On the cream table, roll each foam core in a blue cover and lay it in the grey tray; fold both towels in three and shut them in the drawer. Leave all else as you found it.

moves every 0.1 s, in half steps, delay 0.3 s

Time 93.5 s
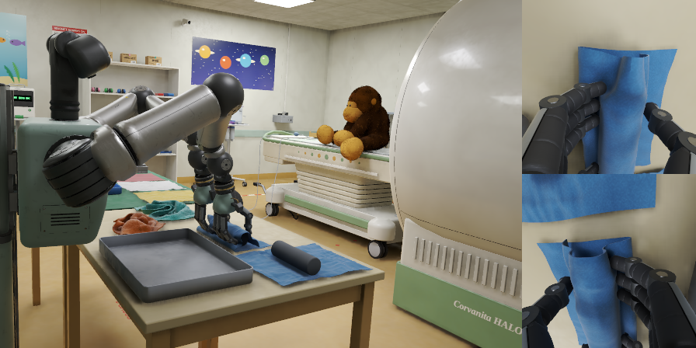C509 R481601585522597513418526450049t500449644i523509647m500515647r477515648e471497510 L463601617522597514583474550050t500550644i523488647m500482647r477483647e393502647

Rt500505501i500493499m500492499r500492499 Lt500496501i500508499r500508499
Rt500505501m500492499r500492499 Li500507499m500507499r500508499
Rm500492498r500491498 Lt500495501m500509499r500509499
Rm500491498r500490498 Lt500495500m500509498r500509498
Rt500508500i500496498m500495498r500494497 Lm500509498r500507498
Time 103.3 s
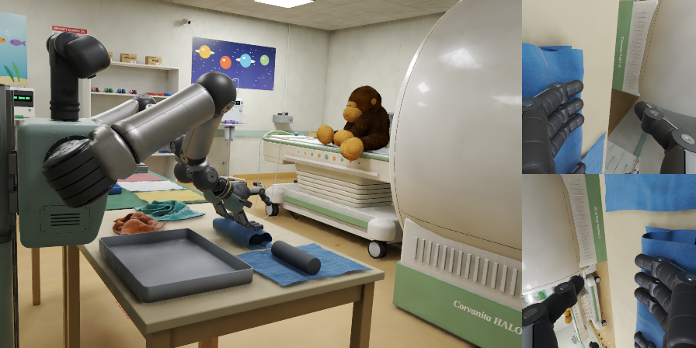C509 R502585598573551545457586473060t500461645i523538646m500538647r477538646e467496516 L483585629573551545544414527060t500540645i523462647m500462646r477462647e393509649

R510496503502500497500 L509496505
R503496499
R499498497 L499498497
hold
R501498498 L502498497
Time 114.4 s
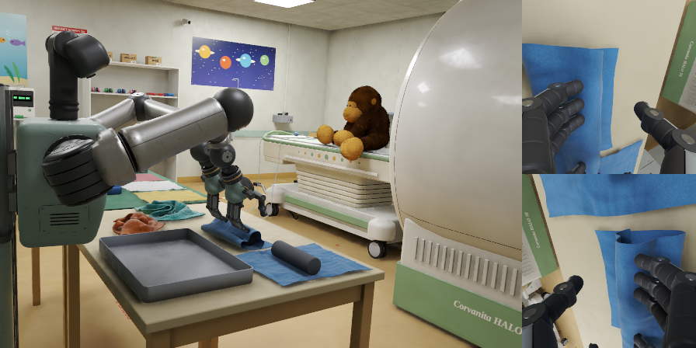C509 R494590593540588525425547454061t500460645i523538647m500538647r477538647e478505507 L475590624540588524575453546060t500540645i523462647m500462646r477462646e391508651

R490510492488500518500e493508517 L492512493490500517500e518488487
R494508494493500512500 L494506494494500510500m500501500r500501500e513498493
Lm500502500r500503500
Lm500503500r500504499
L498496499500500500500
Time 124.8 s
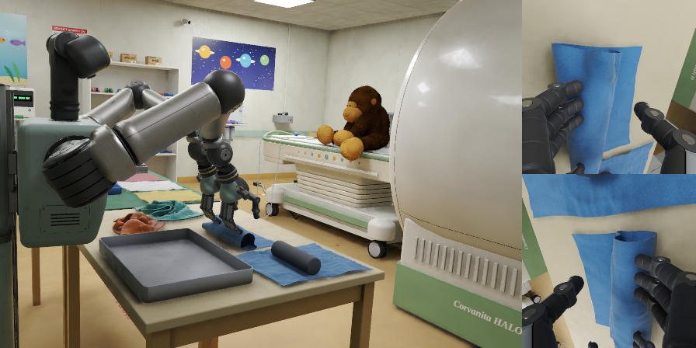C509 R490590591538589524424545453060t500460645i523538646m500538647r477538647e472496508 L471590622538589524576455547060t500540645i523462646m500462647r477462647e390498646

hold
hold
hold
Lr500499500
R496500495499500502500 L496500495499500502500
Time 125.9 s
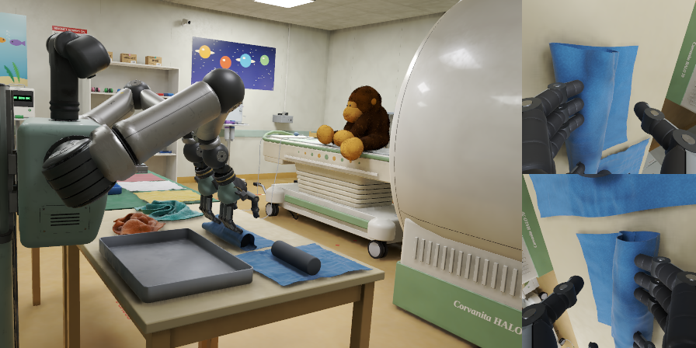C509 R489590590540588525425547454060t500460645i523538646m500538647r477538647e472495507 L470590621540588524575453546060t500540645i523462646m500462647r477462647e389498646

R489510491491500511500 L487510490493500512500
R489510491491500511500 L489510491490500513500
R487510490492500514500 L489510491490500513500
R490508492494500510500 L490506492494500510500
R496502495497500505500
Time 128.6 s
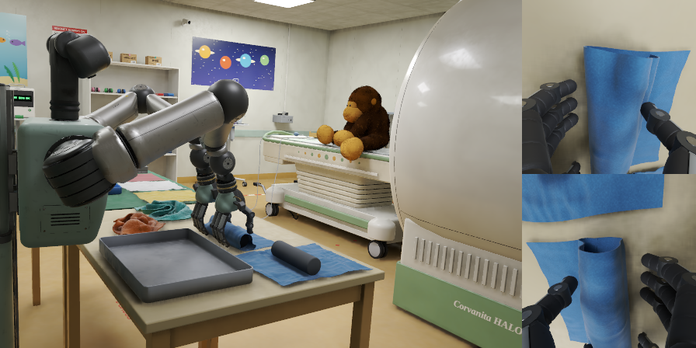C509 R483601586522597513418526450076t500453645i523546646m500546647r477546647e474501509 L464600617522597514582474551076t500547645i523454646m500454647r477455647e393501646

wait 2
R499498497t500502500i500498500m500498500r500498500 L497498496t500498500i500502500m500502500r500502500
Rt500506500i500494500m500495500r500495500 Lt500494500i500506500m500505500r500505500
R497498496t500509500i500491500m500491500r500491500 Lt500491500i500509500m500509500r500509500
Rt500511500i500489500m500489500r500489500 Lt500488500i500511500m500511500r500511500
Rt500512500i500489500m500488500r500488500 Lt500488500i500511500m500511500r500511500
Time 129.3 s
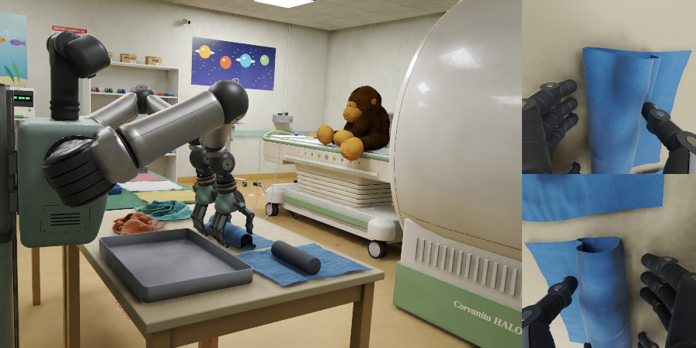C509 R483601586522597514418526450074t500453645i523545646m500545647r477545647e474501510 L464601617522597514582474551075t500547645i523455646m500455647r477455647e393502646

Rt500503500i500498500m500499500r500499500 Lt500498500i500501500m500501500r500501500
Ri500500501m500499500r500499500 Lt500494500i500503500m500503500r500503500
Rt500502500i500498500m500498500r500498500 Lt500491498i500505499m500505499r500505499
Rt500502500i500499500m500499500r500499500
Rt500505500i500498500m500498500r500498500 Lt500491498m500505499r500505499
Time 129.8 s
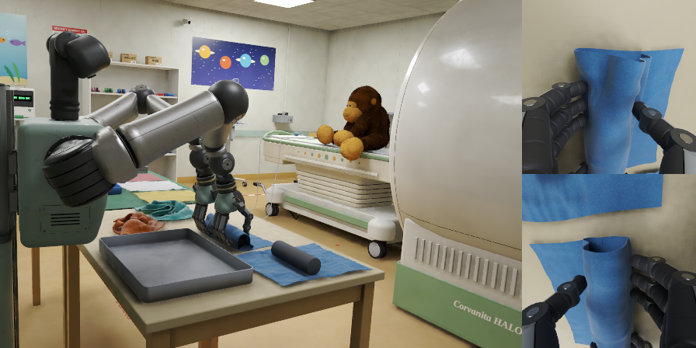C509 R483601586522597514418526450052t500464645i523534646m500534647r477534647e474501510 L464601617522597514582474551053t500537645i523466646m500466647r477466647e393502646

Rt500509498i500496499m500496499r500496499 Li500503500r500506499
Rt500510498i500495499m500495499r500495499 Lm500506499
Rr500494499
Ri500497500m500494499
hold
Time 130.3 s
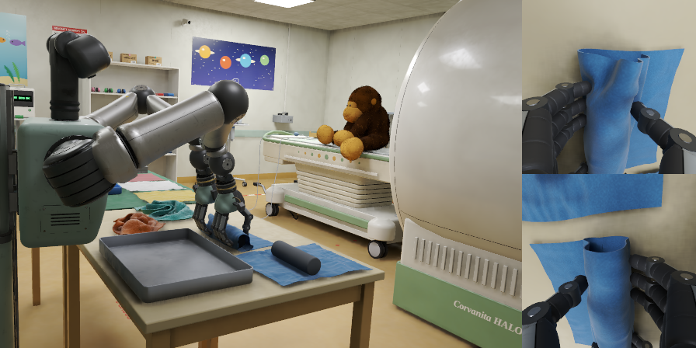C509 R483601586522597514418526449049t500467645i523531646m500533647r477533647e474501510 L464601617522597514582474551050t500534644i523471646m500467647r477467647e393502646

R499496497499500502500 L499496497499500502500
R497486496494500510500t500501500i500501500m500499500r500499500 L497486496493500512500
R497476496487500520500t500504500i500499500m500498500r500498500 L497476496487500520500e511486488
R497476494484500525500t500508499i500497500m500496500r500496500 L497476496485500523500
R494482494485500526500t500510498i500496499m500495499r500495499 L494480494485500523500
R492488493486500524500 L492484493482500524500
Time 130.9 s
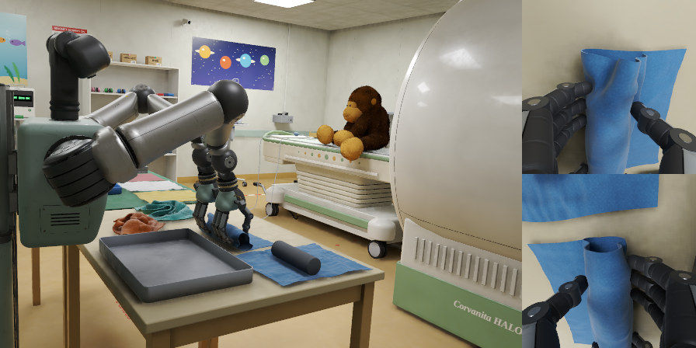C509 R482599586516598510416519449049t500466645i523530646m500533647r477533647e474501510 L463599617516598510584481551050t500534644i523472646m500467647r477467647e393501646

R490488492488500525500i500496500r500494499 L491488495482498524500
R490490492487500527500 L490490494483498523500
R491496491487500527500 L492492493483500523500
R492500493488500525500 L494498494482500524500
R496504495488502525500 L497504496483498523500
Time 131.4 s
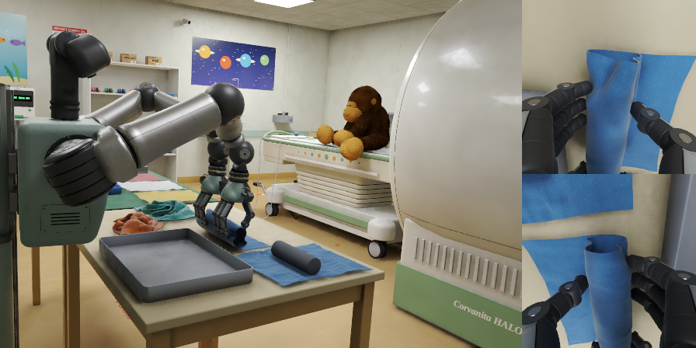C509 R480595585492600497415492448049t500467645i523528646m500533647r477533647e472502514 L461595616493600494585509552050t500534644i523472646m500467647r477467647e398500643

R497508496490502522500t500503500i500499500m500499500r500498500 L499506497485498519500
R498510499493500517500t500506499i500497500m500497500r500497500 L501510498488498514500
R502510501497500510500t500510498i500495499m500495499r500495499e477514529 L503510499493498508500
R503510502 L504512500
R504510500 L506510501
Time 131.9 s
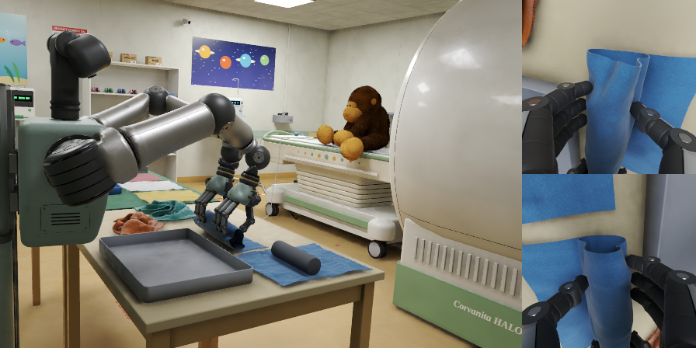C509 R479596584469594487419467451049t500466645i523528647m500533647r477533647e466508525 L460596615474594479581533549049t500534644i523472646m500467646r477467647e406502639

R507512504 L508510502
R509510505500500500500 L510510503
R507508504 L510508503
R507506504 L510504503
R507504504 L510502503
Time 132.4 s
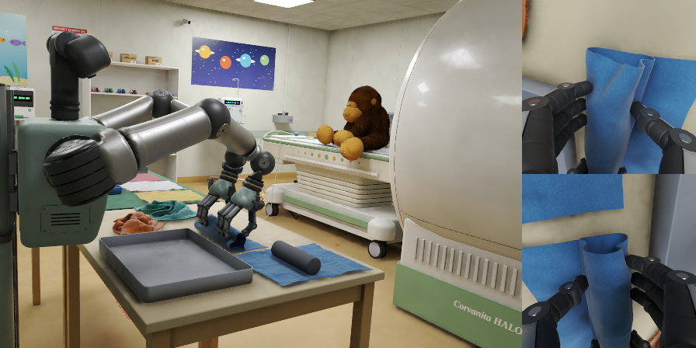C509 R481599585467593486420464451048t500467645i523527646m500533646r477532647e463511529 L462599616472593477580536549050t500534644i523472646m500467646r477467647e410505637

R504502500 L507500499
R501502498
hold
L499500497
hold
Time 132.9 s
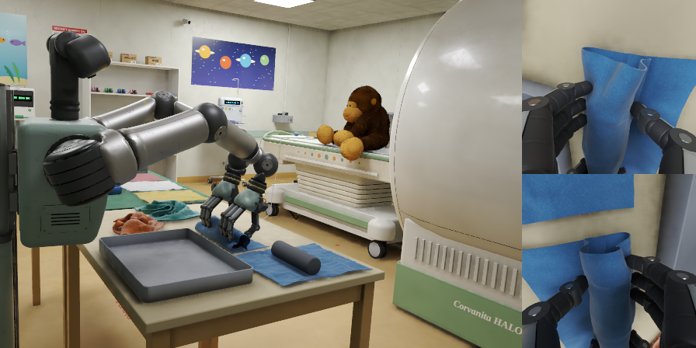C509 R483600586467593486420464451048t500467645i523528646m500533646r477532647e461514532 L464601618472593477580536548050t500534644i523472646m500467646r477467647e413506636

R492502493 L494500494
R485502489 L488498489
R482502488 L484498487
R482502488 L484500487
R484502489 L486500488
R484502489 L486498488
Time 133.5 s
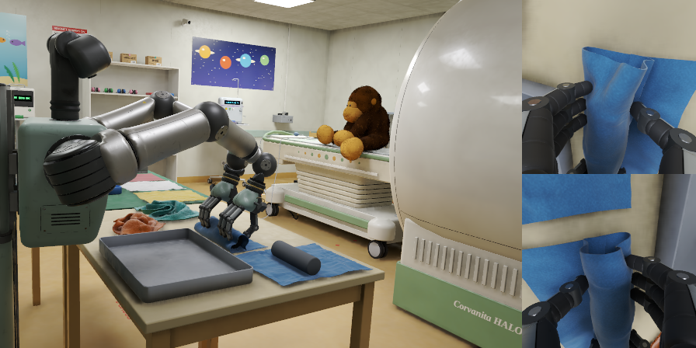C509 R482600586467593486420464451048t500467645i523528646m500533646r477532647e462513531 L463601617472593477580536548049t500534644i523472646m500467647r477467647e412506637

R482502488 L484498487
R482502488 L484500489
R482502488 L484500489e495496502
R484502489 L486498488
hold
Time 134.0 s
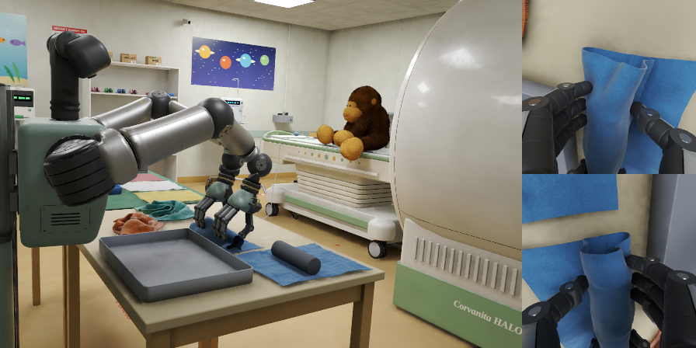C509 R478601583467593486421464451048t500468645i523528646m500533646r477532647e466511527 L459601614472593477580536549049t500534644i523472646m500467647r477467647e409506639

L497500496
hold
hold
R503498502505500491500 L506496501507500492500t500492499
R510496506508500482500t500505499i500499500m500498500r500498500 L513492505513500484500t500496500i500498501m500503500r500503500
R510490506511500476500t500497500i500506500m500502500r500503500 L513488505517500482500t500502501i500493501m500499500r500498500
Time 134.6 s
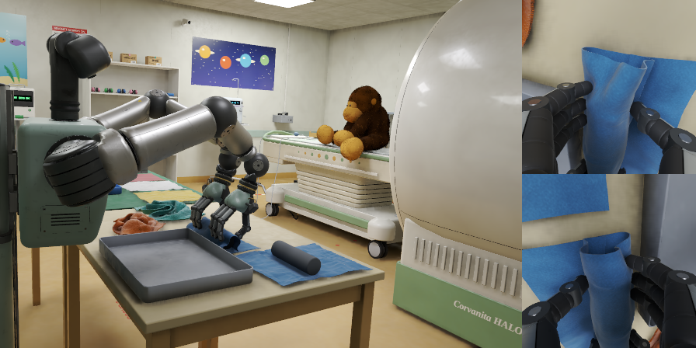C509 R476601582467593486421464451048t500468645i523528646m500533646r477532647e467510524 L457601613472593477580536549049t500534644i523472646m500467647r477467647e407505640

R507486504512500475500t500493500i500510500m500505500r500505500 L509486500518500480500t500505501i500490501m500496500r500495500
R506482501513500473500t500492500i500510500m500505500r500506500 L507484499519500478500t500506500i500492500m500495500r500495500
R504484500512500475500t500494500r500504500 L503482502517500477500
R503484502511500476500t500497500 L503484502516502479500
R503486502510500478500i500501500 L504488500515500481500t500501500
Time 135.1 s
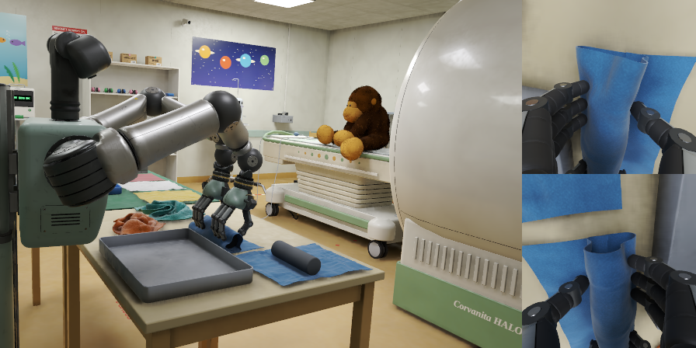C509 R479599584482598492417480449051t500466645i523532646m500535646r477534647e470506519 L460599615484598488584520551052t500535645i523467647m500466647r477465647e402503642

R504488500512500479500 L504488500515500481500
R504488497513500480500 L503488499513500480500
R501488498512500482500 L501488498512500482500
R502488501512500482500 L502488501512500482500
R503488499512500479500 L502490501511500481500
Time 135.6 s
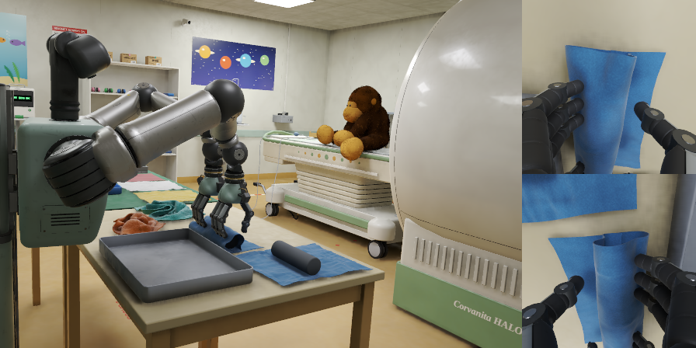C509 R481596585504600502415505448060t500461645i523538646m500538647r477538646e472500512 L462596616504600503585495552060t500540645i523462647m500462647r477462647e395500644

R503488499512502479500 L503490499511500481500e485492503
R503488502513500480500 L504488500513500480500
R504488500513500480500 L504488500513500480500
R504490500513500480500 L504490500513500480500
R505490503513500480500 L505490503513500480500
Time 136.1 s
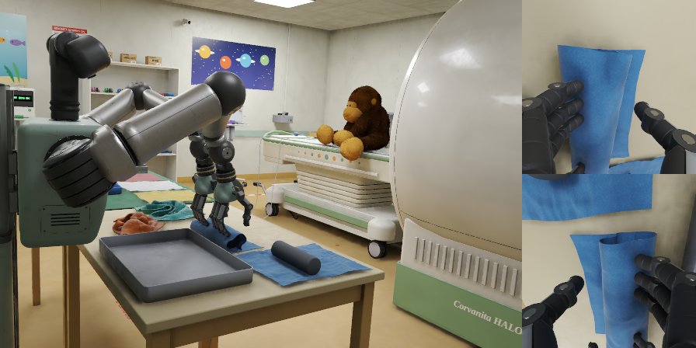C509 R482593586523597513418526450060t500461645i523538646m500538647r477538646e472496508 L463593617522597513582475551060t500540645i523462647m500462647r477462647e390498646

R506490501513500480500 L505490503514500478500
R504490500512500479500 L505490503513500480500
R504490500512500479500 L506490501513500480500
R503490502513500480500 L506490501512500479500
R505492503513500480500 L504492500512500479500
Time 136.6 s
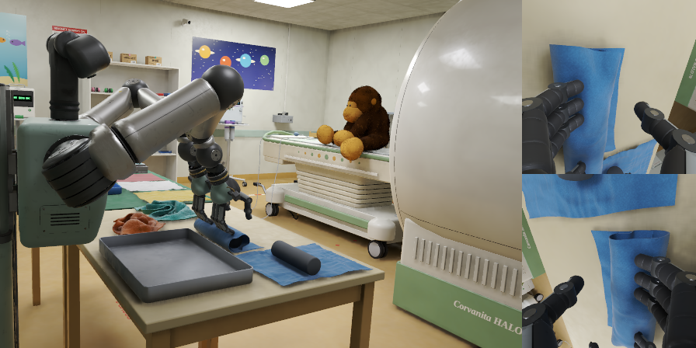C509 R484590587540588525425547454060t500461645i523538646m500538647r477538646e471493506 L465590618540588525575453546060t500540645i523462647m500462647r477462646e388497646

R506492501512500479500e484494516 L503494502513500480500e514496492
R504492500511500481500e483494518 L506494501513500480500
R504494500512500482500e486498517 L506494501512500482500
R506496501512500482500 L506494501512500482500
R507494504512500482500 L505494503512500482500
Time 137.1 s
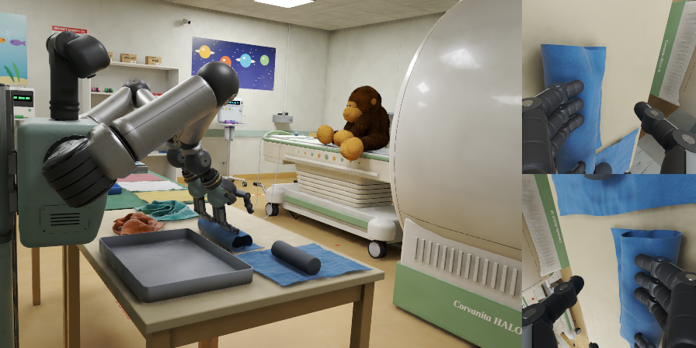C509 R486588588556575534436566461060t500461645i523538646m500538647r477538646e468491509 L467588619556576534564435540060t500540645i523462647m500462647r477463646e389496645

R505494503512500482500 L505496503512500482500
R504496500510500483500 L506496501511500484500
R503498499506500490500 L504496500506500490500
L501498498
hold
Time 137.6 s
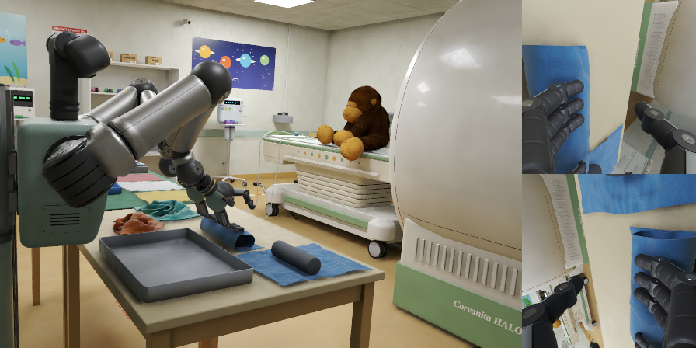C509 R488586590568560542449580469060t500461645i523538646m500538647r477538646e464491514 L469586620568560542552420531060t500540645i523462647m500462647r477462647e395496642

hold
R508498502502502497500 L506498501504500497500
R517496507503502495500 L514496508506500494500
R519496511504500493500 L519496511504500493500
R517496510504500493500 L519496511504500493500
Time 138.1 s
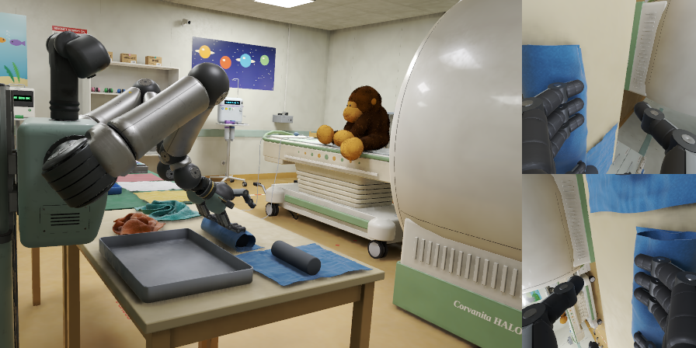C509 R488586590571556544452583471060t500461645i523538646m500538647r477538646e463492516 L470586621571556543548417530060t500540645i523462647m500462647r477462647e398497641

R516496509506500494500 L516496509504500493500
R518494508506500494500e514516499 L516496509504500493500
R517494507503500495500e521522496 L517494507506500494500
R514496508503500495500e520522497 L515494506505500496500
R514496508503500495500 L513496505503500495500
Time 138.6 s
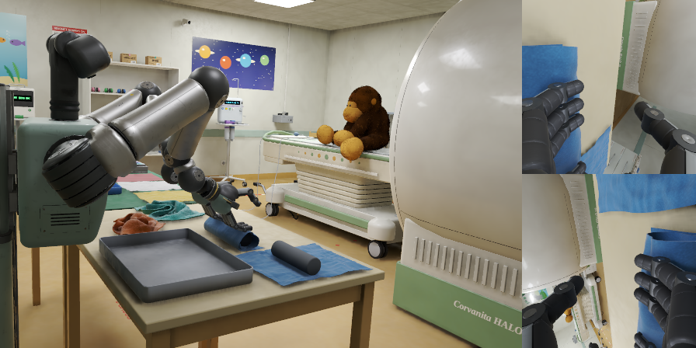C509 R493585593574550545457587474060t500461645i523538646m500538647r477538646e463494518 L475585624574550545543414526060t500540645i523462647m500462647r477462647e399499642

R512496507505500496500 L512496507503500495500e498520512
R512498507505500496500 L512498507503500495500e496526516
R515498506503500495500 L515498506503500495500e496528516
R513498505503500495500e508514502 L513498505503500495500e496528516
R512498507503500495500e514520499 L513500505505500496500e493528517
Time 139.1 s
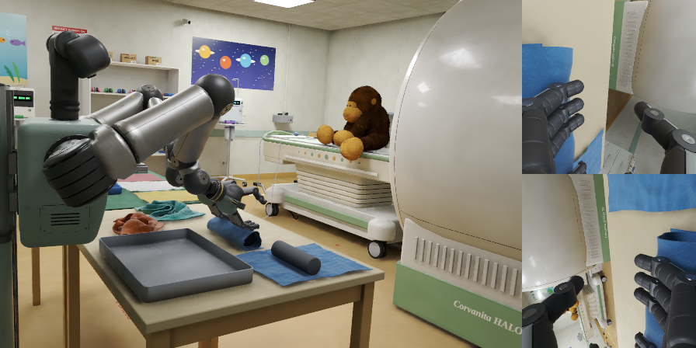C509 R498584596576545546461589477060t500461645i523538646m500538647r477538646e466498518 L479584627576545547539411523060t500540645i523462647m500462647r477462647e399502643

R516500509503500495500e518524496 L515502506505500496500e490528517
R518500508e516522495 L517502507502500497500e486528517
R520500509504500497500 L518502508502500497500e483526518
R517500510 L517502510r500498500e485520515
R510500506501500498500 L509502505e492516510
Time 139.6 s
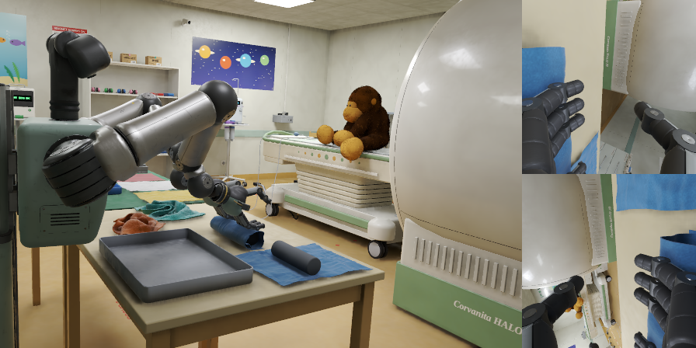C509 R502584598578540547466591479060t500461645i523538646m500538647r477538646e468502518 L483584629578540548535409521060t500540645i523462647m500463647r477463647e398509647

L501500498m500498500r500497500e495508504
Le499502502
hold
Lm500498500r500497500
Lm500498500r500497500
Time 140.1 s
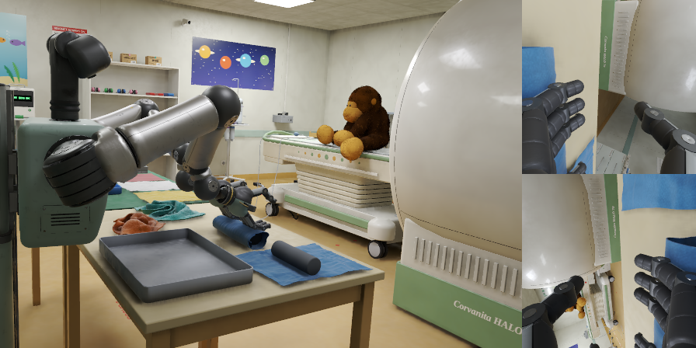C509 R506585601579539548467592480060t500461645i523538646m500538647r477538646e470504518 L487585632578539548533408521059t500540645i523462647m500463647r477463647e395513650

hold
R497500498
hold
Lm500497500
Lr500496500
hold
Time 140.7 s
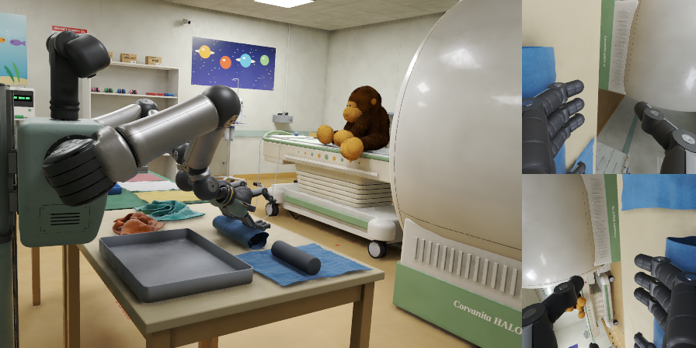C509 R506585601579539548467592480060t500461645i523538646m500538647r477538646e470504518 L487585632578539548533408521060t500540645i523462647m500463647r477463647e395513651

R499492497t500496500i500503500m500503500r500503500 L498494495t500503500i500496500m500494500r500493500
R499484497499500502500t500493500i500507500m500507500r500507500 L498486495t500507500i500493500m500489500r500488500
R497480496498500503500t500490500i500510500m500510500r500510500 L497482494498500503500t500510500i500490500m500485499r500484499
R496484495496500507500t500488500i500511500m500511500r500511500 L497482494496500507500t500512500i500489500m500484499r500483498
R492490493493500512500t500488500i500512500m500511500r500512500 L494486494493500512500t500512500i500488500m500490500r500490500
R489494491488500518500t500488500i500511500m500511500r500511500 L489492491489500519500t500512500i500489500m500494500r500494500
R485494489485500523500t500492500 L486494488485500523500t500508500r500499501
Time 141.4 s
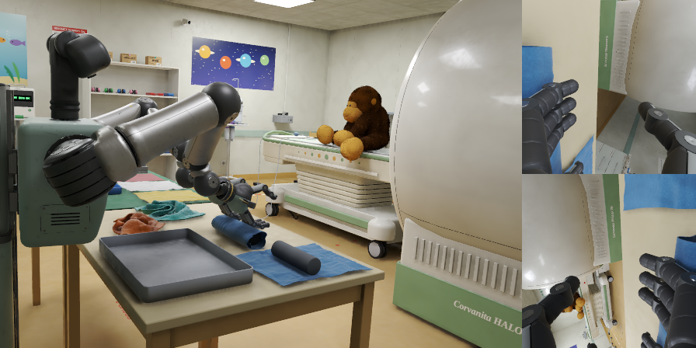C509 R506582600578541547465591479074t500454645i523545647m500546647r477545647e470502517 L487582631578541548535409522078t500546645i523455647m500450646r477450646e394512650

R483494486485500526500 L480496487484500525500
R481496485484498528500 L478496486484500525500
R480498487483498527500 L478496486484500528500e492480493
R480500487483500527500 L483498486484500528500e495480493
R481504485484500525500 L483506486484500525500
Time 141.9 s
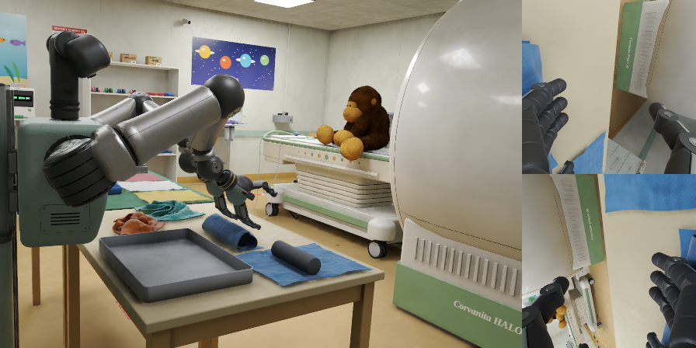C509 R502582598568561541448579469099t500442645i523558647m500558647r477558647e472498511 L483582629568561541552421532098t500558645i523443647m500442646r477442647e390507650

R482510488485500526500 L483512486484500525500
R484518489485500526500 L482516488484500525500
R485522489483500527500 L484520489484500528500
R490524490483500527500e501514514 L489524491484500528500
R492526493486500522500 L494526494486500522500
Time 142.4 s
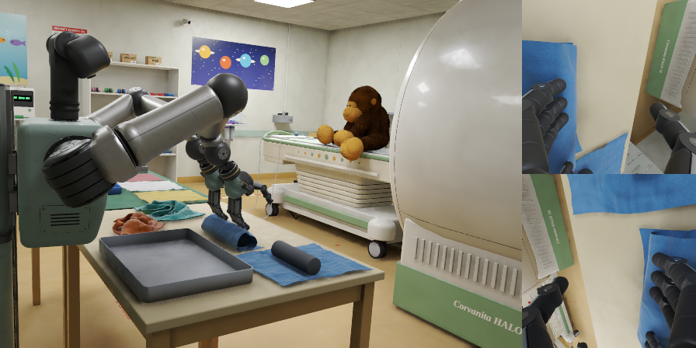C509 R496584595550581531431558458100t500441645i523558647m500558647r477558647e474497507 L478584626550581530569442542099t500559645i523442647m500442646r477442647e389504649

R496532495489500516500 L497532496489500516500r500498500
R501540498491500516500 L501540498492500514500r500498500
R506542501492500514500 L504542500494498515500
R508542502493500508500 L505540503496498511500
R502524501497500505500 L502524501497500505500
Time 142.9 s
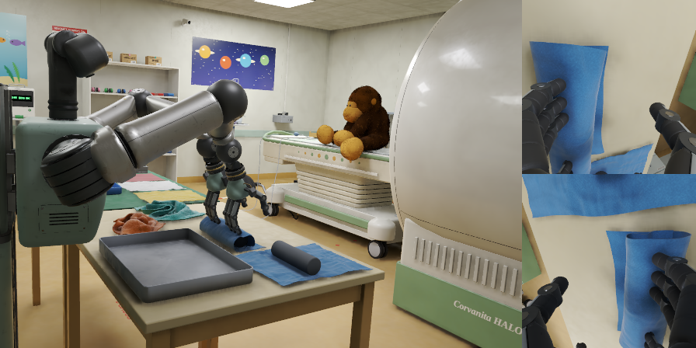C509 R493590593530593519420536451100t500441645i523558647m500559646r477558646e474501510 L474590624531593518580464549100t500559645i523442647m500442646r477442646e392505649

R498516499 L498518499499500502500
R503516499499500502500 L503516499499500502500
R504514500 L506512501498500503500
R504508500499500502500 L503506502499500502500
R501500498
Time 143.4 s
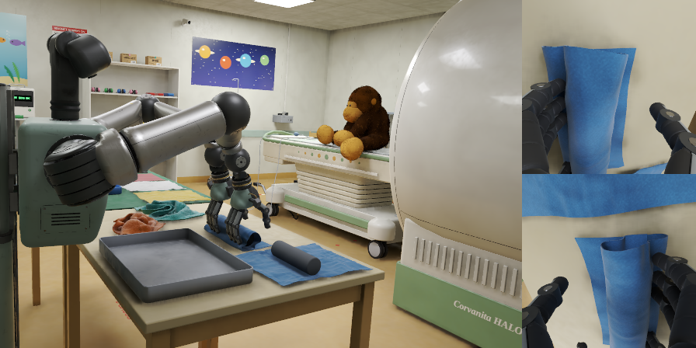C509 R494599594523596515418527450100t500441645i523558647m500559647r477558647e475507513 L476599625523596514582473550100t500559645i523442647m500442646r477441646e397509648

hold
hold
L499498497
hold
hold
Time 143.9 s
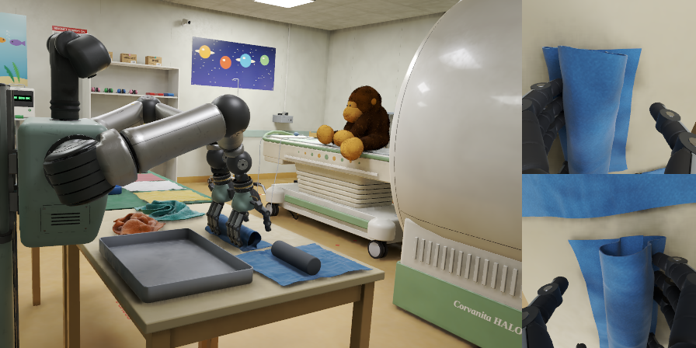C509 R495601594522597514418526449100t500441645i523558647m500559647r477558647e475509514 L476600625522597513582474550100t500559645i523442647m500442646r477441646e398510648

R499496497
hold
hold
hold
R506494501 L506494501
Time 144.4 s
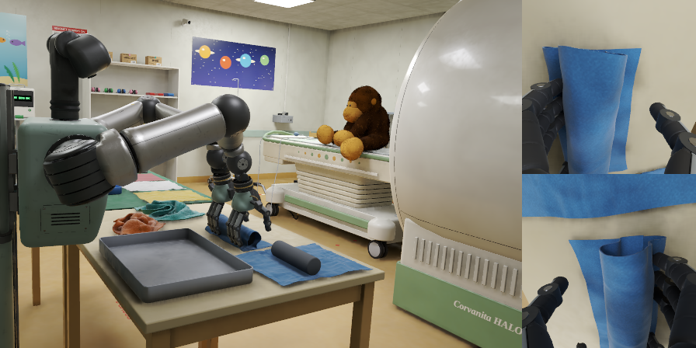C509 R495601594522597514418526449100t500441645i523558647m500559647r477558647e475509514 L476601625522597514582474550100t500559645i523442647m500442646r477441646e398510648

R511488504 L511488504
R513486505501502498500 L511486504501500498500e507490492
R510486506 L509486505
R509486505501500498500 L509486505501500498500
R510486503 L510486506501500498500
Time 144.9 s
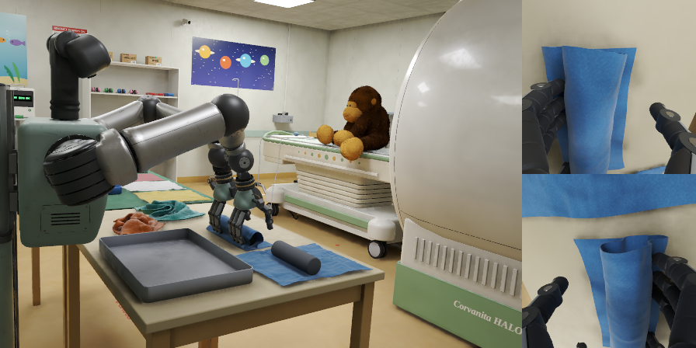C509 R497599595522597514418526450100t500441645i523558647m500559647r477558647e475508514 L478599626522597513582474550100t500559645i523442647m500442646r477441646e399510647

R510486503502500497500 L511486504502500497500
R511486504503500495500 L511484504503500495500
R510486506 L511484504
R510484506504500497500 L510484506504500497500
R511486504505500496500 L512486507505500496500
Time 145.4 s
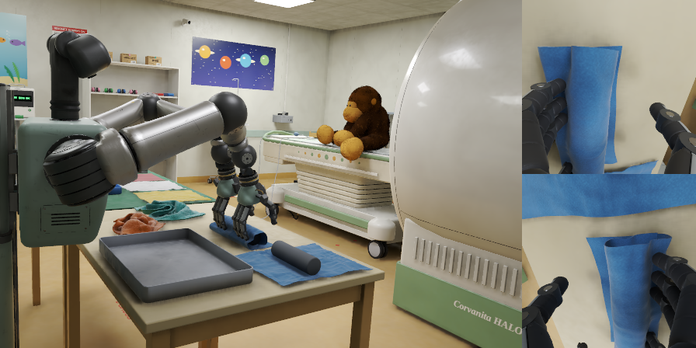C509 R500596597525596515418529450100t500441645i523558647m500559647r477558647e474507516 L481596628524596515582472550100t500559645i523442647m500442646r477441646e399508646

R513486505503500495500 L513486505503500495500
R515486506502500497500 L515486506502500497500
R514486508503500495500 L514486508503500495500
R515484506505500491500 L514486508505500491500
R513482505508500486500 L512484507510500487500
